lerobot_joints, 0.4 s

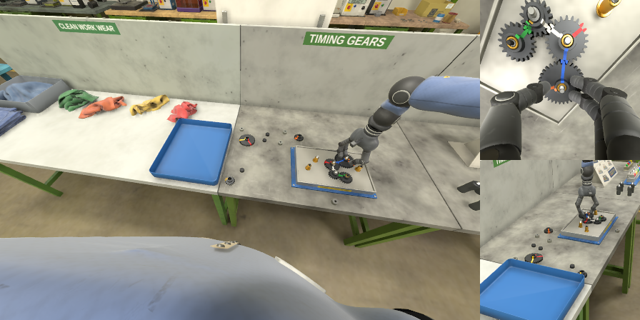R joints 102 44 -119 102 -68 3 103, 763 -313 62, 2 -1 -100, 73 68 1, 34, tips 0 -29 176, 15 28 178, -15 28 178. Torso joints 710. Base. Camera 125 19 707, 55 21 -81, 35 -93 -1
{"j1.pos": 102.4, "j2.pos": 44.5, "j3.pos": -119.3, "j4.pos": 102.4, "j5.pos": -68.0, "j6.pos": 2.9, "j7.pos": 103.3, "grip.pos": 22, "thumb_x.pos": 0.0, "thumb_y.pos": -28.7, "thumb_z.pos": 176.1, "index_x.pos": 15.2, "index_y.pos": 27.7, "index_z.pos": 178.0, "middle_x.pos": -15.2, "middle_y.pos": 28.2, "middle_z.pos": 177.9, "t1.pos": 709.8, "forward.pos": 0.0, "left.pos": 0.0, "turn_left.pos": 0.0}

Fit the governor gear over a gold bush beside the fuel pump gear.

{"j1.pos": 103.0, "j2.pos": 44.5, "j3.pos": -118.9, "j4.pos": 102.6, "j5.pos": -68.7, "j6.pos": 3.4, "j7.pos": 103.5, "grip.pos": 24, "thumb_x.pos": 0.0, "thumb_y.pos": -29.5, "thumb_z.pos": 176.1, "index_x.pos": 15.2, "index_y.pos": 29.1, "index_z.pos": 177.9, "middle_x.pos": -15.2, "middle_y.pos": 28.7, "middle_z.pos": 178.1, "t1.pos": 709.9, "forward.pos": 0.0, "left.pos": 0.0, "turn_left.pos": 0.0}
